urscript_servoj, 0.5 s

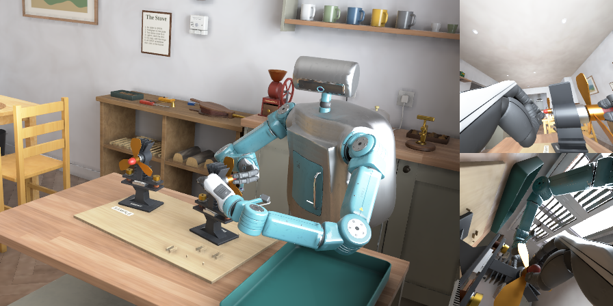R joints 58 28 -71 126 -22 -27 -9, 486 85 181, 92 40 0, -38 89 26, 14, tips 15 32 124, 22 59 125, 4 62 125. L joints 53 39 -31 83 141 -49 -48, 596 137 186, 1 -93 -37, -58 29 -76, 0, tips 21 -44 80, 17 -48 125, 6 -43 74. Torso joints 199. Base. Camera 1107 1401 707, -40 -87 -29, -92 40 7
servoj([1.0053, 0.4828, -1.2427, 2.1950, -0.3764, -0.4678, -0.1486]) # right
rq_move(219) # right
set_thumb([0.015, 0.032, 0.124]) # right
set_index([0.022, 0.059, 0.125]) # right
set_middle([0.004, 0.062, 0.125]) # right
servoj([0.9290, 0.6837, -0.5366, 1.4443, 2.4562, -0.8539, -0.8318]) # left
rq_move(255) # left
set_thumb([0.021, -0.044, 0.080]) # left
set_index([0.017, -0.048, 0.125]) # left
set_middle([0.006, -0.043, 0.074]) # left
set_torso([0.199])
set_base([0.000, 0.000, 0.0000])

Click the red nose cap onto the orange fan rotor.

servoj([1.0055, 0.4830, -1.2430, 2.1978, -0.3763, -0.4713, -0.1495]) # right
rq_move(170) # right
set_thumb([0.015, 0.021, 0.124]) # right
set_index([0.022, 0.072, 0.125]) # right
set_middle([0.004, 0.072, 0.125]) # right
set_thumb([0.021, -0.044, 0.081]) # left
set_index([0.017, -0.048, 0.124]) # left
